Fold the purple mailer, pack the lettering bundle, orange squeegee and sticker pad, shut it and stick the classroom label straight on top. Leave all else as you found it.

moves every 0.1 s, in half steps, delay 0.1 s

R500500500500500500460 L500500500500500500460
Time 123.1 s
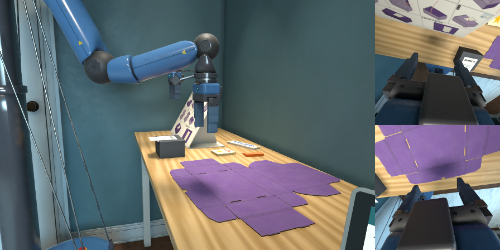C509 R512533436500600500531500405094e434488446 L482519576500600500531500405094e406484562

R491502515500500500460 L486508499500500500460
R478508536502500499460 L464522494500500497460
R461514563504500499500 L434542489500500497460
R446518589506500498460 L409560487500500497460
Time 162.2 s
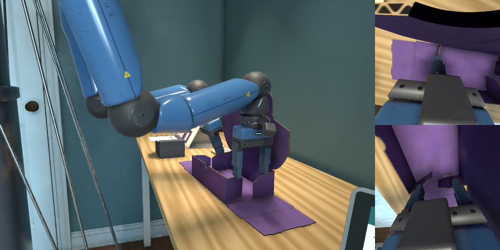C509 R542561415500600503593499536073e475514373 L528560469536592514535501406000e428516460

hold
hold
L493498501
L484478506495500507500
L470478535490498513500
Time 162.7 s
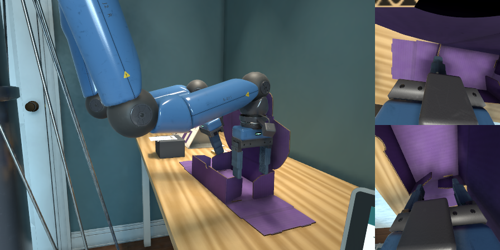C509 R542561415500600503593498536073e474514373 L527560469535593514535501406000e428517460

R499524506 L450496565487498521500
L444514580485500526500
L448524584488500526500
L457534587491500523500
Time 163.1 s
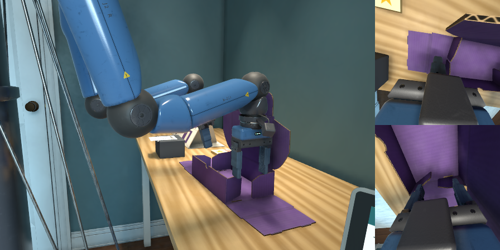C509 R541561415500600504593498536074e474514373 L516558480522597505536497407000e427517463

L462540586494500521500
L466542582495500519500
L473542574497500518500
L484544550497500513500
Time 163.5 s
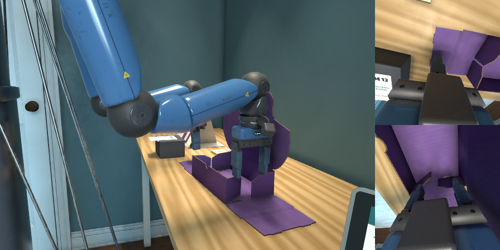C509 R541561415500600504593498536074e474514373 L507565499507600499536497407000e430516468

L495546522
L502544506501500502500
L506538498
L511524488
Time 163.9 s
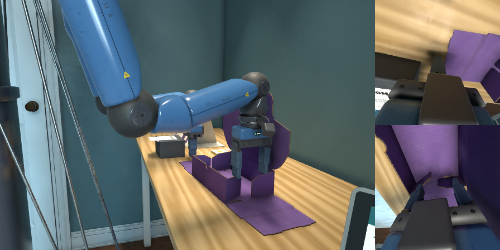C509 R541561415500600504593498536074e474514373 L504574505501600498537497407000e433515470

L512510483
L510506484
L510504490
L508502494497500500500
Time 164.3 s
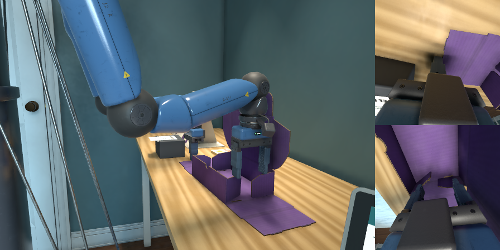C509 R541561415500600504593498536074e474514373 L505577503501600499537498407000e433515469

L507500496494500499500
L507494496490500498500
L506488495488500495500
L508484494485500494500
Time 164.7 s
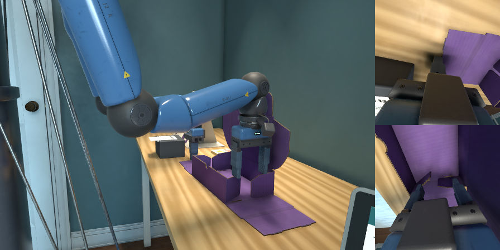C509 R541561416500600504593499536074e474514373 L505577502502600497537496407000e433515470

L509482492482500494500
L511478488477500491500
L513474481474500490500
L517472470477502491500
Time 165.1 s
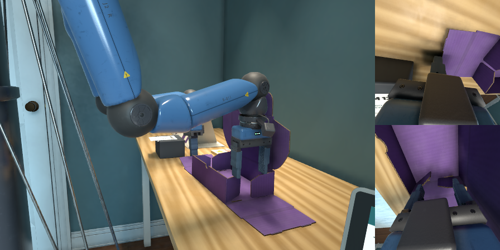C509 R541561416500600504593499536074e474514373 L505573501506599486537484408000e432515471

L523472455481502492500
L529484437485500494500
L532502429492500499500
L523526453509500505500
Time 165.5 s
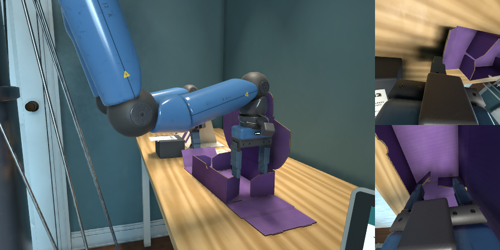C509 R541561416500600504593499536074e474514373 L509566493513595470535468412000e433515471

L513548484527500511500
L504558499536500515500
L504554502536500515500
L508534491523500509500
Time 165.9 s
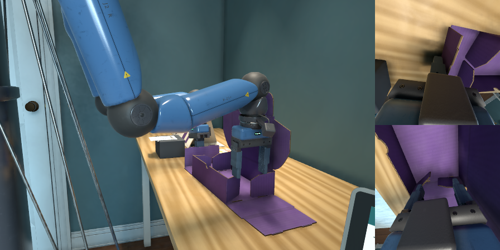C509 R541561416500600504593498537074e474514373 L511574487506599486537485408000e433515467

L512512483
L510504487499500498500
L508500491491500495500
L508496491484500490500
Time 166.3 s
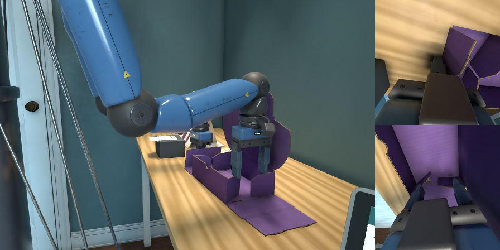C509 R541561416500600504593499537074e474514373 L511577486502600497537496407000e434515466

L509490492477500485500
L508484491471500480500
L510480490465500477500
L510476484461498475500
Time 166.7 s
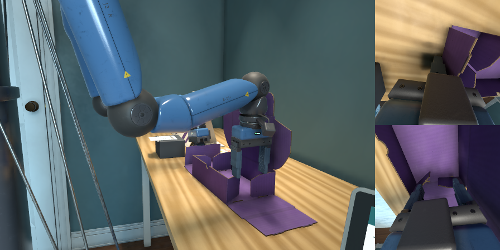C509 R542561416500600504593498537075e474514373 L512575485513597482536478409000e431516467

L513472479462496472500
L516470472459494472500
L516470469460494473500
L516476469476496483500
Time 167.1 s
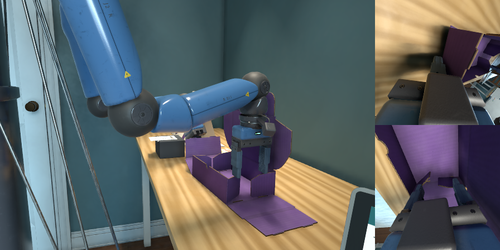C509 R542561416500600504593499537074e474514373 L513568481532584456531447422000e426517467

L517480470495498494500
L517482470504500499500
L516486472507500502500
L514492473505500503500
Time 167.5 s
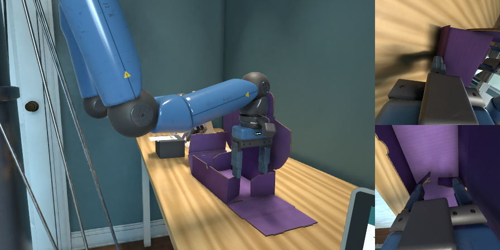C509 R542561416500600504593498537074e474514373 L516563475539577450528438427000e423517466

L512496477503500503500
L508500488
hold
hold
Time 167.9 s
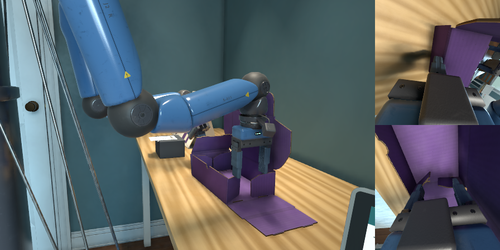C509 R542561416500600504593498537074e474514373 L518562470538579453530441425000e423517465

L499508514500502500540
L494514531501500502540
L492516538501500502540
L492516540500500500540
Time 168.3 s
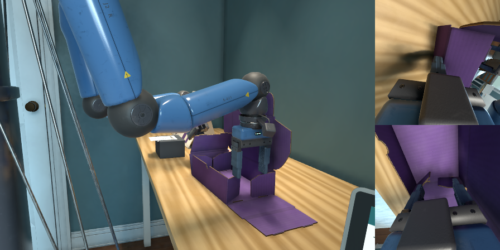C509 R542561416500600504593498537074e474514373 L516563473538580453530441425000e423517465

L492516540498498501540
L492512538498498501540
L493494529497500500536
L500474516496500498500
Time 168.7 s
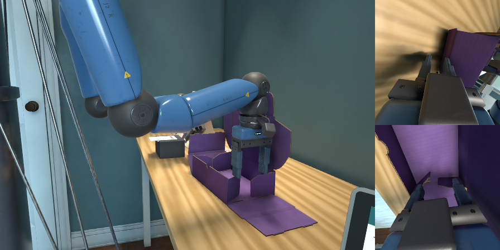C509 R542561416500600504593498537074e474514373 L514566482538579452530441425039e424517467

L511466488496500498500
L521470462493500498500
L525478448495500497500
L525486446497498497500
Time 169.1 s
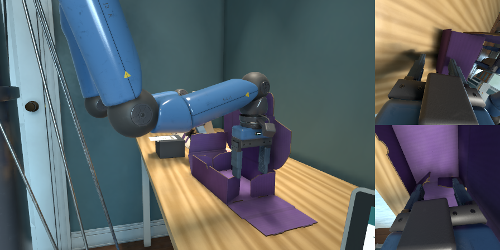C509 R542561416500600504593498537074e474514373 L515559480540577450529437427060e424517467

L528498446502496496500
L531506449510494497500
L530512457521494501500
L529516466533494502500
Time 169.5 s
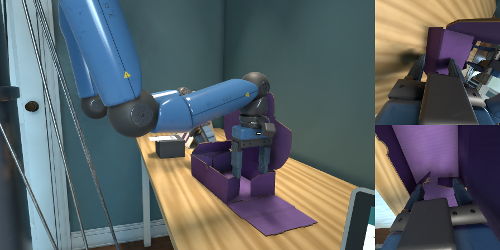C509 R542561416500600504593498537074e474514373 L519557469543576451529438427060e422517464

L525520474539494504500
L524522482545492504500
L522524492547492500500
L521526501546494496500
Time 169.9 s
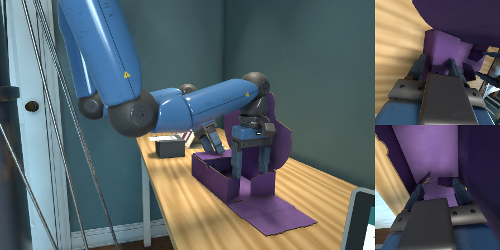C509 R542561416500600504593498537074e474514373 L525561462543588480534463414060e422517461

L521528506545494492500
L521530506544494487500
L518534506534498485500
L514534504525500487500
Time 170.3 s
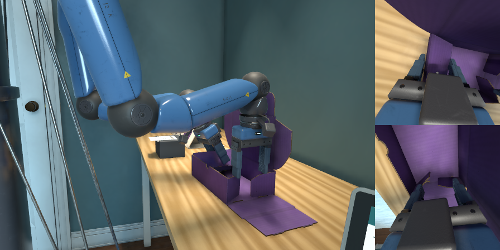C509 R542561416500600504593498537074e474514373 L528566462549586512537492408061e420517460

L508522504
L506510501503500497500
L504508502500500500497
L504506502498500501496
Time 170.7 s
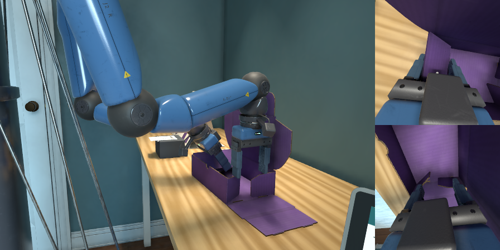C509 R542561416500600504593498537074e474514373 L530570462555580522537500407062e419518459

L504506502498498501508
hold
hold
L506504501498500501490
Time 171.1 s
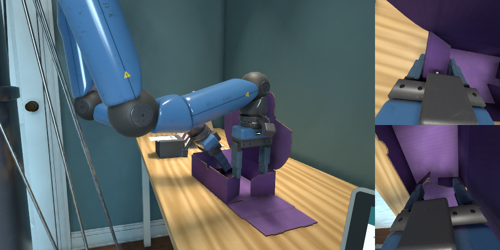C509 R542561416500600504593498537074e474514373 L530570462555580522537500407060e419518459

hold
hold
L502506509509500505490
L500508516520500509490
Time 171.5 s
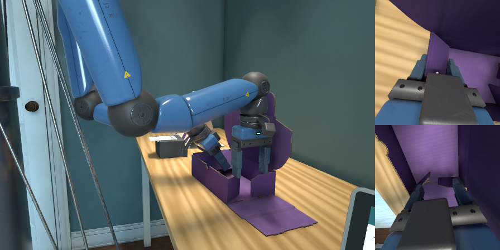C509 R542561416500600504593498537074e474514373 L529570463555581523537501407051e419518459

L497508521525500511490
L497506521525500511490
L498506517516498507490
L499506514508498504490
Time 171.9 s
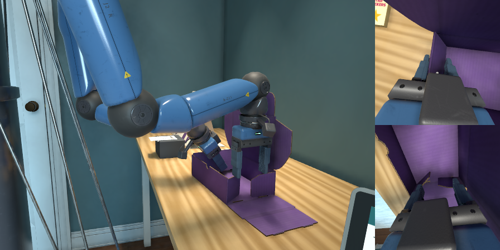C509 R542561416500600504593498537074e474514373 L528571466550579536536519409040e421517459

L500506513504498502490
L500506513501498502490
L500504513504498502490
L500504513504498502490
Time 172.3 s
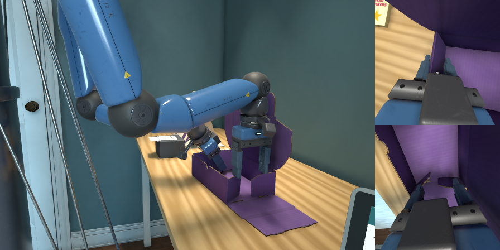C509 R542561416500600505593498537074e474514373 L528572467549579536536519409036e421517459

L499510511504500499500
L499516511506500498500
L499518511
L499518511506498498490
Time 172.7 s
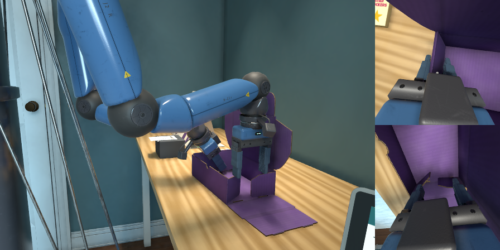C509 R542561416500600505593498537074e474514373 L528572467549579536536519409035e421517459

hold
hold
hold
hold
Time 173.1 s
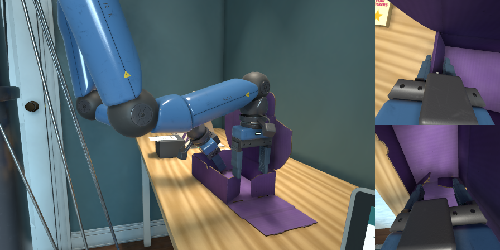C509 R542561416500600505593498537074e474514373 L528572468549579536536519409033e421517459

L499518508504500499490
hold
hold
L501518507
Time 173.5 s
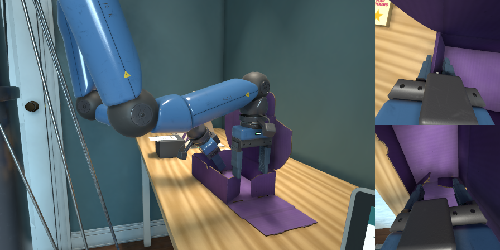C509 R542561416500600504593498537074e474514373 L528572468549579536537519409030e421517459

L501518507506500498490
hold
hold
hold
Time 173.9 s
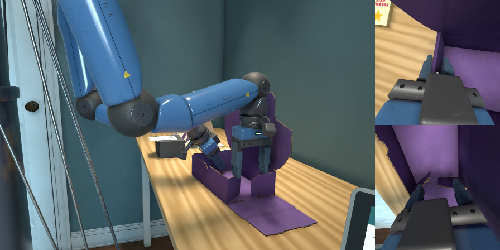C509 R542561416500600504593498537074e474514373 L528572468549579536536519409028e421517459

hold
L501518504504500499490
hold
hold
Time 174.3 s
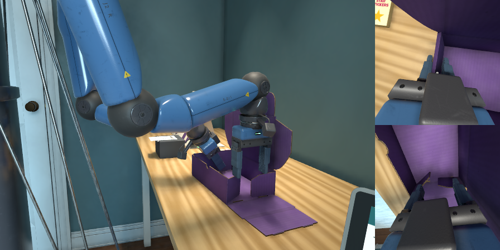C509 R542561416500600504593498537074e474514373 L528572468549579536536519409027e421517459

hold
hold
L503518503504500499490
hold
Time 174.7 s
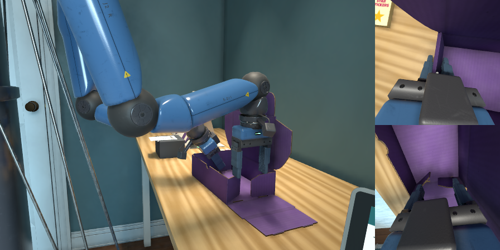C509 R542561416500600504593498537074e474514373 L527572468549579536536519409025e421517459

hold
hold
L503520500506500498490
hold
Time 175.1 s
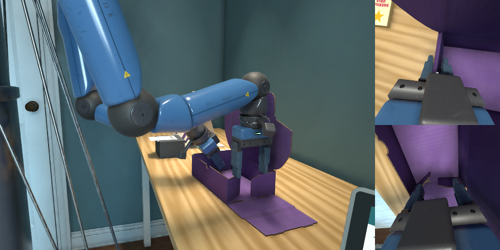C509 R542561416500600504593498537074e475514373 L527572468550579536536519409023e420517459

hold
L503520500506498501500
hold
L503520500
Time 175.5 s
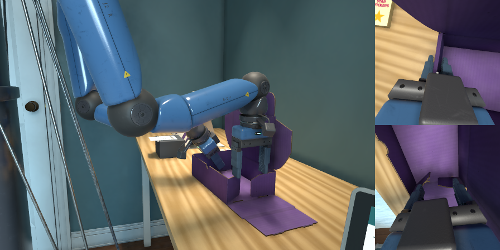C509 R542561416500600504593498537074e475514373 L527572469550579536536519409022e420517459

hold
L503516500
L503508500504498502500
L503504500
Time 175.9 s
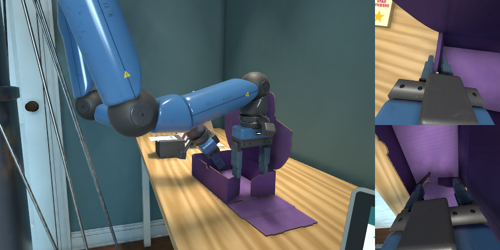C509 R542561416500600504593498537074e475514373 L527571469550579536536519409022e420517459

L504504499505500503490
hold
hold
L503502497503498503500
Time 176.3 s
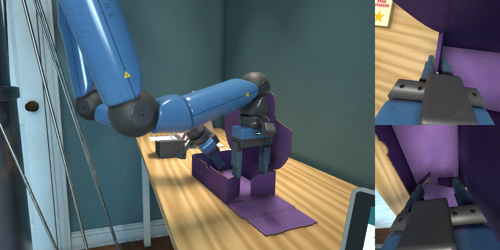C509 R542561416500600504593498537074e474514373 L527571469550579536536519409021e420518459

hold
L504504499
hold
hold
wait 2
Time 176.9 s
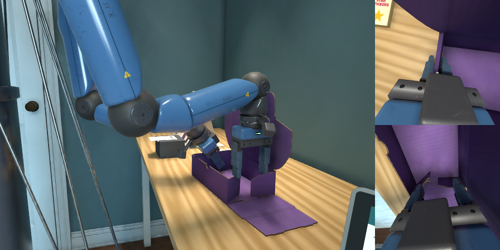C509 R542561416500600504593498537074e474514373 L527571469550579535536518409020e420518459

L504512499507500502500
L504518499507500499500
L504520499
hold
hold
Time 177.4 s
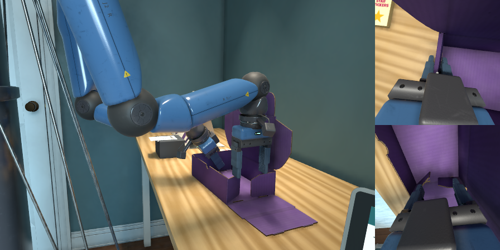C509 R542561416500600504593498537074e475514373 L527571469550579535536518408020e420517459

R498510501 L503522500506498501507
R498492501 L504526499
R500470500 L503528500
R503456500 L500530503
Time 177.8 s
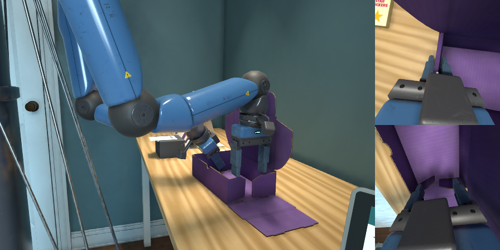C509 R541559416499600504593499537074e474514373 L528572468550579535536518408021e420518459

R503470500 L500532503507498499507
L500534503
L500534503504496499507
L500534503
